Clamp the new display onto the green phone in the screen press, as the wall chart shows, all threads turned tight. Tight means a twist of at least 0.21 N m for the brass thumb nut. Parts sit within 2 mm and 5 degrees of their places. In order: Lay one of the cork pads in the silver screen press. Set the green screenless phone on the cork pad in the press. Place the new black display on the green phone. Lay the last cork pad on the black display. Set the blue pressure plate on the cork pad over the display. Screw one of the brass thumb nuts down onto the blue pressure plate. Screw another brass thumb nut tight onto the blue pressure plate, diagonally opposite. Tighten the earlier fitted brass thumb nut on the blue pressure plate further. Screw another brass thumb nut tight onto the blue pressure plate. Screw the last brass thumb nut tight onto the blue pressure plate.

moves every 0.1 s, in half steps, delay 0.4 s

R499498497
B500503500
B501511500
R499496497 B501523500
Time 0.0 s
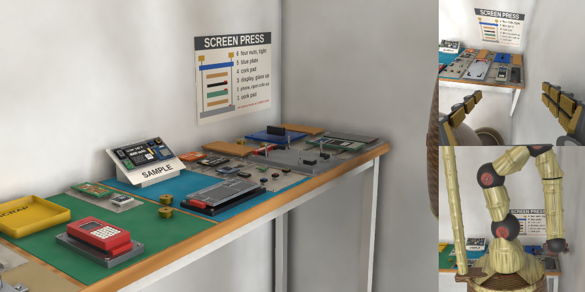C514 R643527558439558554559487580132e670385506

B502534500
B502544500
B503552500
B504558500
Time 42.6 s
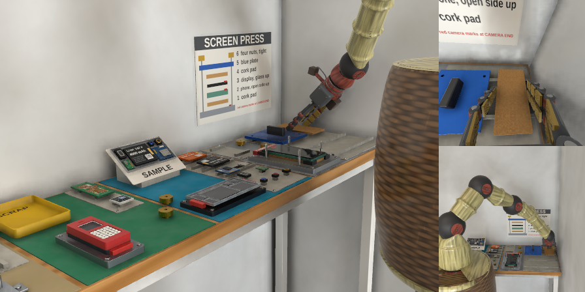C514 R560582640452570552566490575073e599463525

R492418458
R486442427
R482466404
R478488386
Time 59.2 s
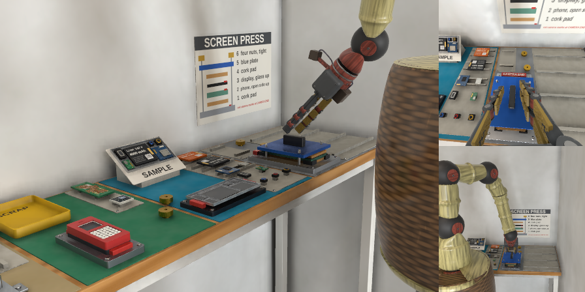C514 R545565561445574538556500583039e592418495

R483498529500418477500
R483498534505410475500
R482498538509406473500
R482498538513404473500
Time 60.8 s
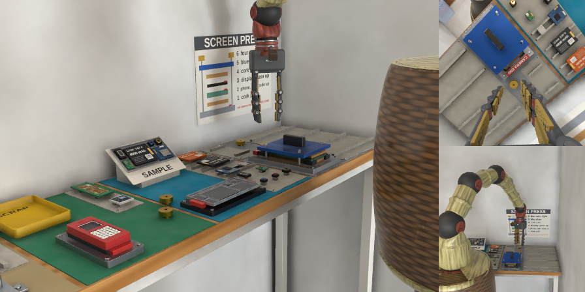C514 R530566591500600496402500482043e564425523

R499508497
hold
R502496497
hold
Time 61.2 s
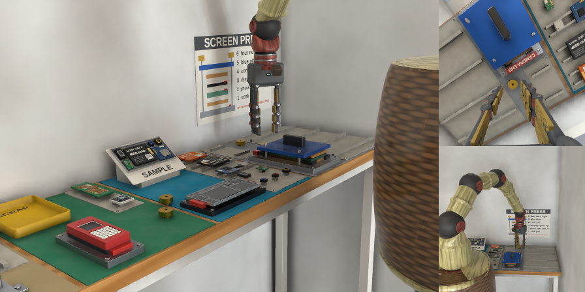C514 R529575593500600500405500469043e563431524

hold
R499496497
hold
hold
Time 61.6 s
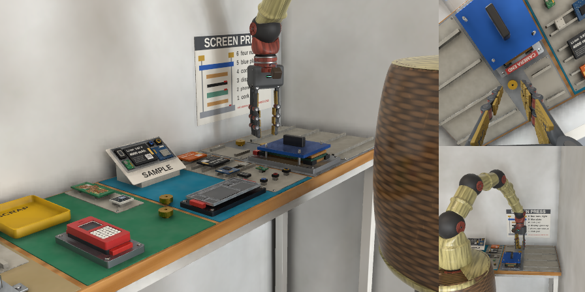C514 R529576593500600500405500469043e562432525

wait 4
R499506497500500500497
R500516496
R499530495
R498532496
R498528496501500498500
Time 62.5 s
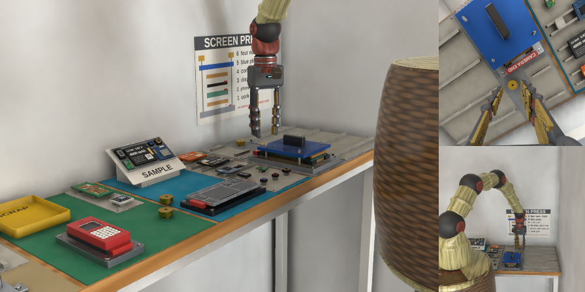C514 R529576593500600500405500469043e562432525

R500518496
hold
hold
hold
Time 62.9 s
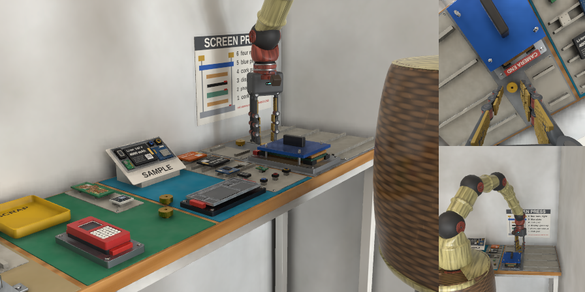C514 R529581592500600500405500469040e562437526

R501496498500500500481
R501498498
hold
hold
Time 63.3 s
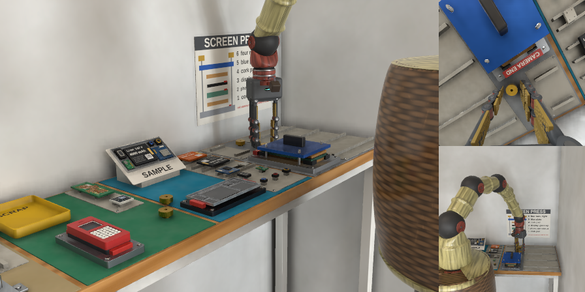C514 R529584592500600500405500469040e561439526

hold
hold
hold
hold
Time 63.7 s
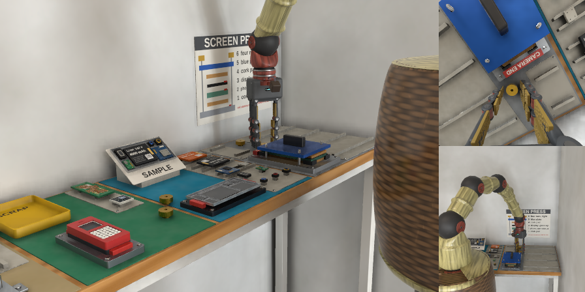C514 R529584592500600500405500469040e561439526

hold
R499496497500500500493
R499496497500500500504
hold
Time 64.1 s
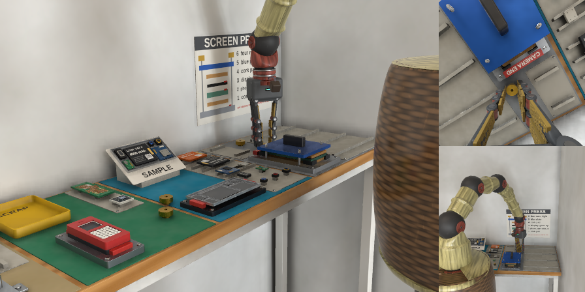C514 R529584592500600500405500469026e561439526

hold
hold
hold
hold
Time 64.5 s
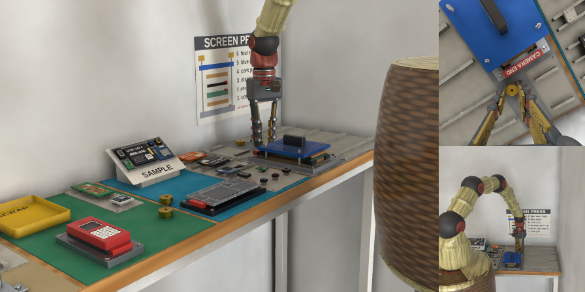C514 R529584592501600500405500469026e561439526

R502484497
R502470497
R501446498
R500428496500498500500
R500422496500492500500
R501428491500484500500
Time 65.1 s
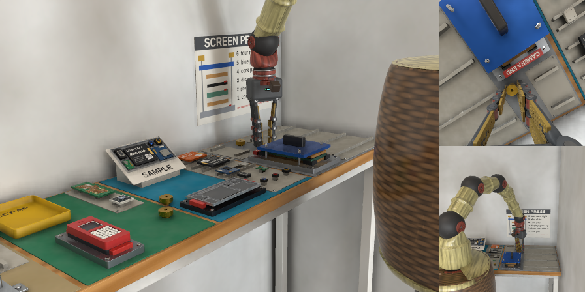C514 R529584592501600500405500469026e561438526

R500446484498466499500
R499462478500446500500
R499478469500426500500
R497484466500410500500
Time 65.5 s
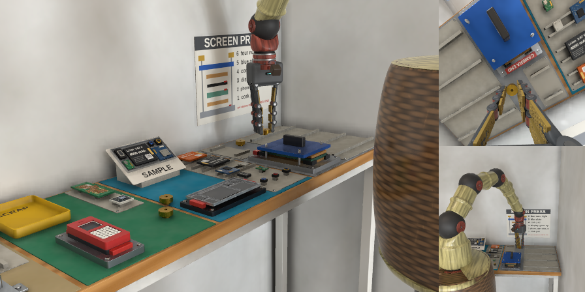C514 R529572592500600501406500467026e562429523

R497488461498402499500
R498492460498400499500
R497496461500398500500
R498498460500398500500
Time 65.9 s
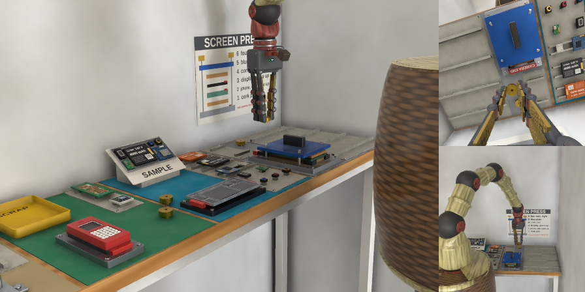C514 R529564588500600501423500437026e563422519

R500496461500398500500
R500496461500400500500
R497496461499400502500
R498496460500398500500
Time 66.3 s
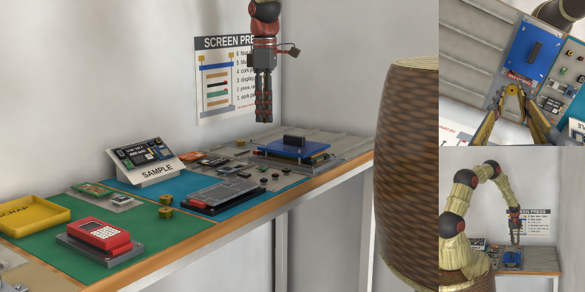C514 R528563581500600500482500402026e563418516

R497494461500398500500
R499496462500398500500
R499498462498400499500
R499500462498402499500
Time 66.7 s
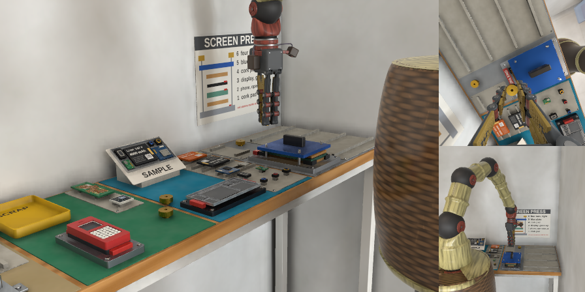C514 R528563573500600501551501414026e562414512

R498504464500412500500
R499508469500424500500
R501516475500440500500
R499524481500454500500
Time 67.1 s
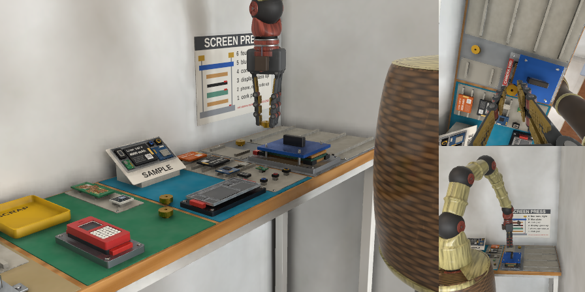C514 R527563566500600500595501468026e562412509

R500524488499472502500
R500518496
R501506498500498500500
R502500497
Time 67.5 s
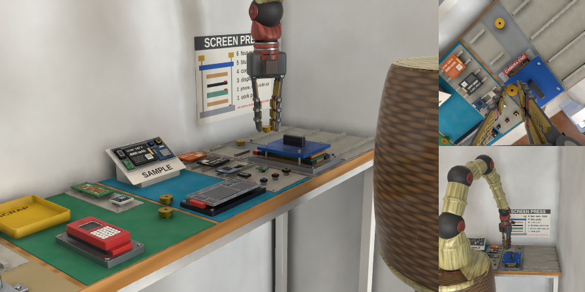C514 R527565560500600500597500522026e560411507

hold
hold
hold
hold
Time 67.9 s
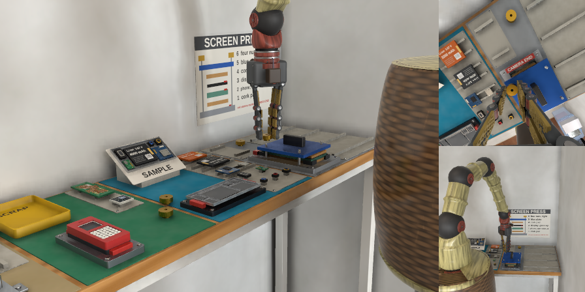C514 R527570559500600500594501535026e560414509

hold
hold
hold
hold
R499498497
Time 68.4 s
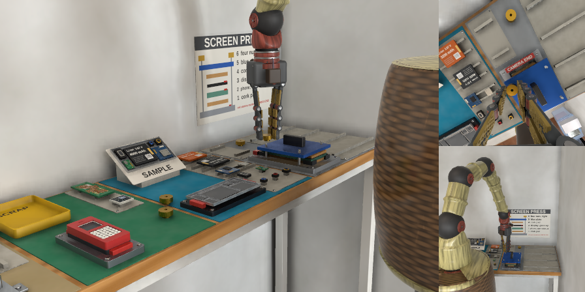C514 R527570559500600500594500534026e559414508

R498504496
R496508495502518501500
R499506495502552501500
R499502497500578500500
R501502498500588500500
R501504498500588500500
R501504498502588501500
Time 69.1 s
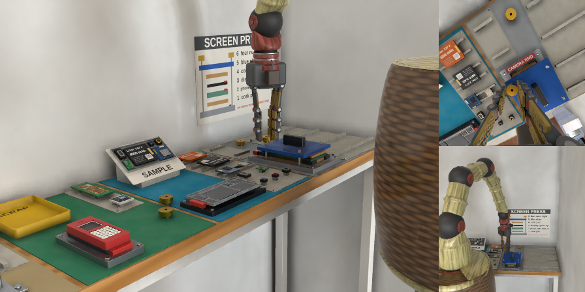C514 R527571559500600500595500531026e559415509

R500500500503588499500
R500500500500590500500
R500500500500590500500
R500500500500588500500
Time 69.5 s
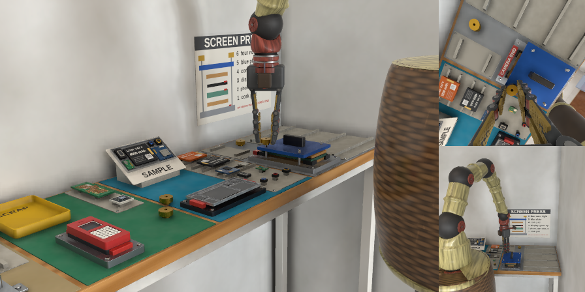C514 R527573559500600500596500473026e558416509

R500500500500588500500
R501502498502590501500
R501502498502590501500
R501500498500588500500
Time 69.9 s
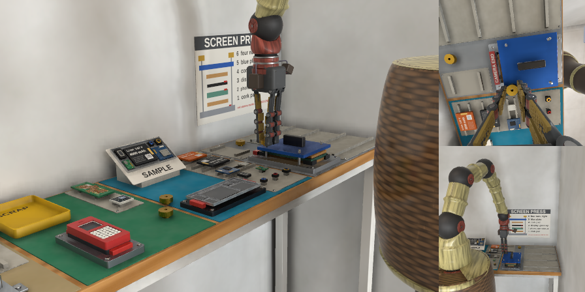C514 R527573559500600500562500422026e558417509

R501500498500588500500
R501500498502590501500
R501502498502590501500
R501500498502590501500
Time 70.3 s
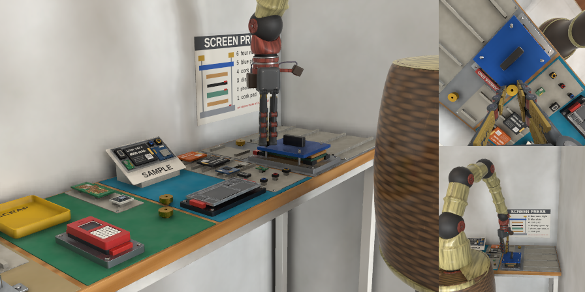C514 R527573559500600501505501400026e558417509

R501500498500588500500
R501500498500588500500
R501500498502590501500
R501500498502590501500
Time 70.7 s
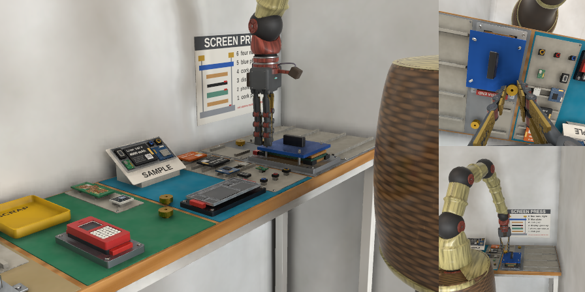C514 R527573559500600500445500417026e558417509

R501498498502590501500
R501500498500588500500
R499500497502588501500
R499500497502588501500
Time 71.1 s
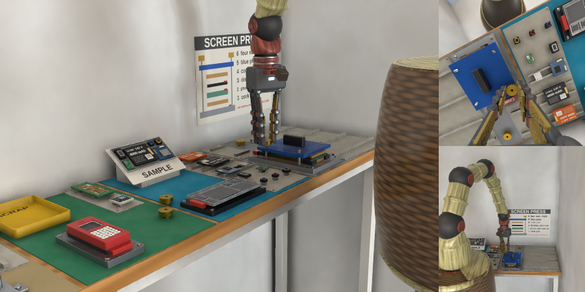C514 R527573559500600500406500465026e558417509

R499500497502590501500
R499500497500590500500
R499500497500590500500
R499500497502588501500
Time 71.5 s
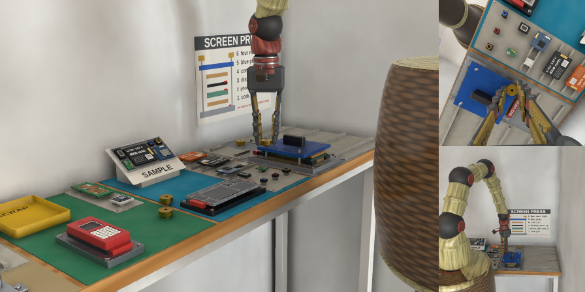C514 R527573559500600500404500526026e558417509

R499500497502588501500
R499502497502588501500
R498500499502590501500
R498500499502590501500
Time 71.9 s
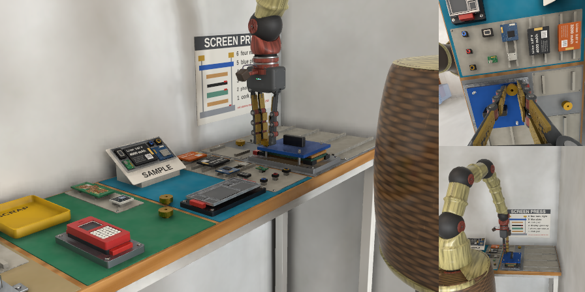C514 R527573559500600500438500578026e558417509

R498500499502590501500
R498500499502588501500
R498502499502588501500
R498502499502584501500
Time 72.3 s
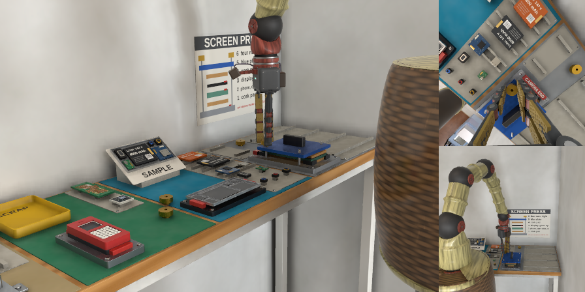C514 R527573559500600500495500600026e558417509

R498500499502554501500
R500500500502522501500
hold
hold
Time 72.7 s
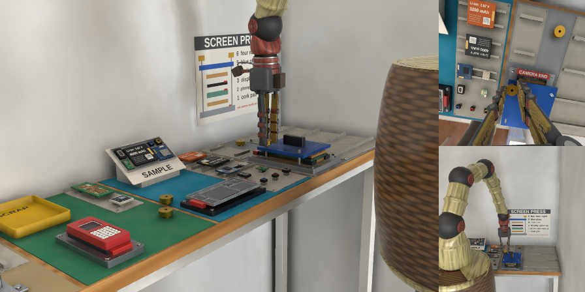C514 R527573559500600500555500584026e558417509

R501498498500494500510
R499498497500480500509
R499498497502444501500
R501498498502406501500
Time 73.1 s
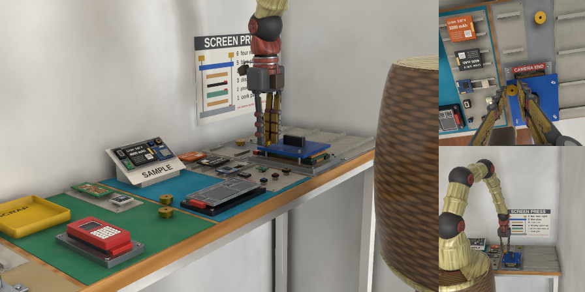C514 R527573559500600500574500568026e558417509

R501498498500384500500
R502498497500380500500
R502496497500380500500
R502494497500382500500
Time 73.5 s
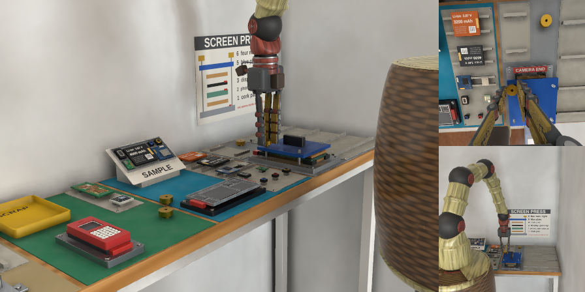C514 R527573559500600500562500579026e558417509

R502494497500382500500
R502496497500382500500
R502496497498380499500
R501496498498382499500
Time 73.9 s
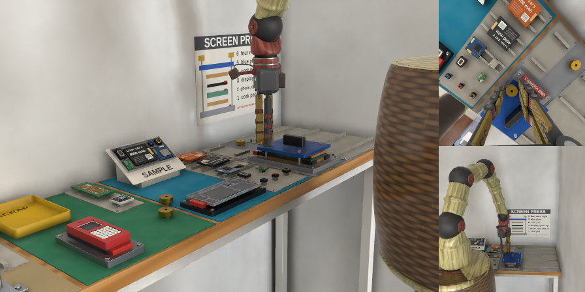C514 R527574559500600501484499599035e558417509

R500496500500382500500
R501496498500382500500
R501496498500380500500
R501496498500382500500
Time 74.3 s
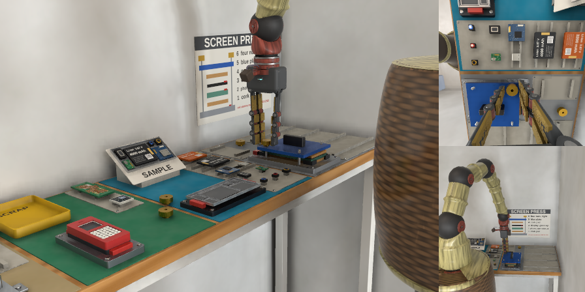C514 R527573558500600500416500555035e558416509

R501496498500382500500
R499494497500382500500
R499496497500380500500
R499496497500382500500
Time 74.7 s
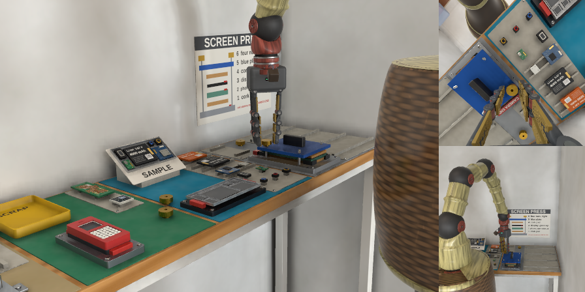C514 R527573559500600500403500474035e558416509

R501498498500382500500
R501496498500382500500
R501496498500380500500
R499496497502382501500
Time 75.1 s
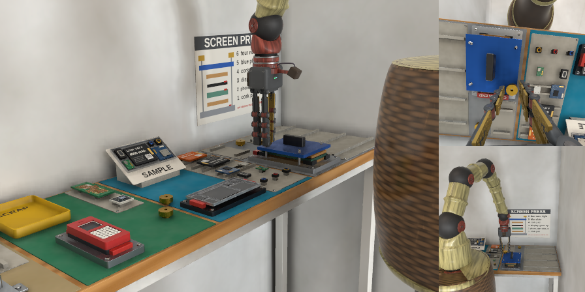C514 R527573559500600500454500411035e558416509

R499496497502382501500
R500496496500382500487
R499496497500384500500
R499498497500392500500
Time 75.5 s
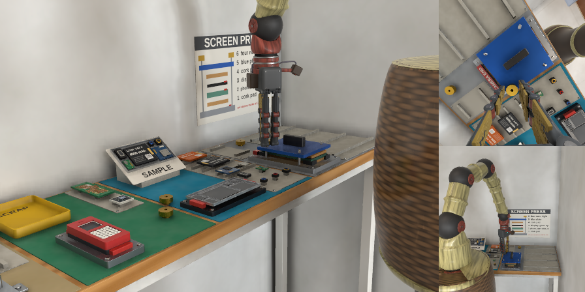C514 R527573559500600500535500406035e558416509

R502498497500418500500
R502496497500454500500
R502496497500520500500
R501496498500578500500
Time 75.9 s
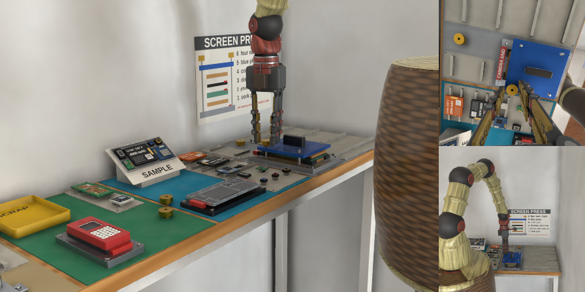C514 R526573559500600500593500462035e558416509

R501496498500610500500
R501496498500618500494
R501496498501618498500
R501496498501618498500
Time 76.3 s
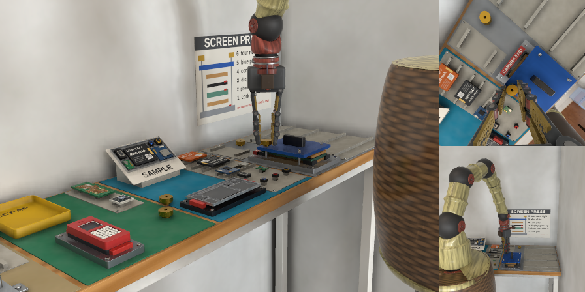C514 R527573559500600500600500493026e558416509

R501496498500618500500
R501496498502618501500
R501496498502618501500
R501496498500618500500
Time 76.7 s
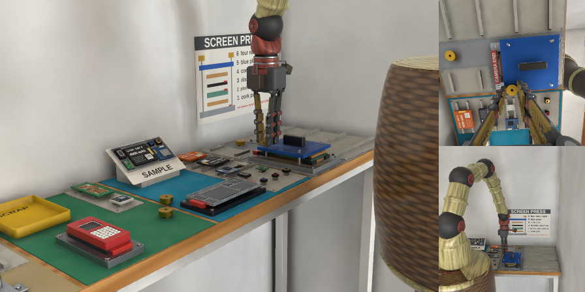C514 R527573559500600500564500423026e558416509

R502496497500618500500
R502496497502616501500
R502496497502616501500
R502496497502618501500
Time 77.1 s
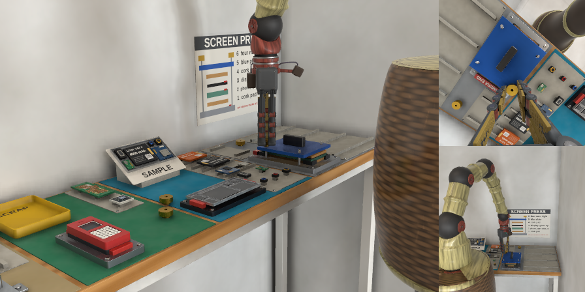C514 R527573559500600500487500401026e558416509

R502496497500618500500
R502496497500618500500
R500496496500618500500
R500496496500618500500
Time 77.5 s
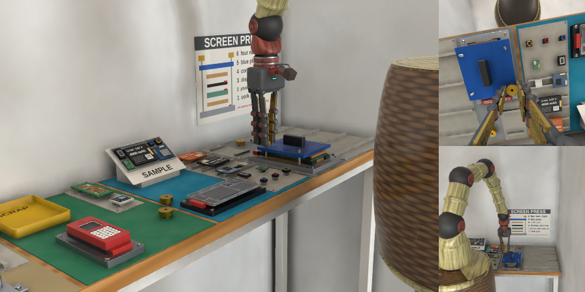C514 R527573559500600500419500442026e558416509

R500496496500618500500
R500496496502618501500
R499496497502618501500
R499496497500616500500
